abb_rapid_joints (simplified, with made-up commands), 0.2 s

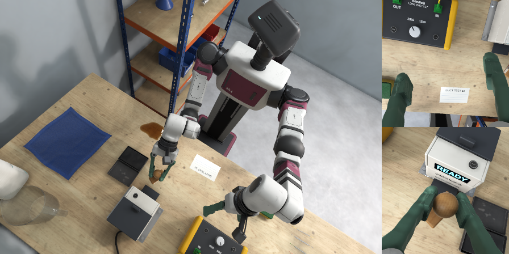R joints 55 -7 95 -3 -104 7, 615 -96 1036, 68 16 -72, 21 -98 -1, 24. L joints 101 26 20 -158 108 -151, 623 154 1157, 23 -7 -97, 42 -89 17, 100. Torso joints 710. Camera 769 -4 1821, -45 -10 -89, -52 84 16
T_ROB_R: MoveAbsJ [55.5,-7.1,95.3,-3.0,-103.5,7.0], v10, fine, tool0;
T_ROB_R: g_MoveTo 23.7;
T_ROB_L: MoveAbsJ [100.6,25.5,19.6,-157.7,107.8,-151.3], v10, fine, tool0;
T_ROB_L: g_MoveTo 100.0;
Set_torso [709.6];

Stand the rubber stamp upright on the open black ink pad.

T_ROB_R: MoveAbsJ [55.4,-7.8,93.1,-13.3,-103.2,14.5], v300, fine, tool0;
T_ROB_R: g_MoveTo 0.1;
